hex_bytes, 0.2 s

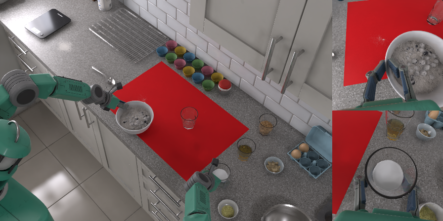R 211 1456 776, 49 71 51, 72 0 -69, 68. L -197 1417 1127, 54 77 35, 67 -14 -72, 6. Camera 1493, 0 79 61, 100 1 0

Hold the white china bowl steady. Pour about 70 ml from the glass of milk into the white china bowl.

800800800800800800898800800800800800800F87
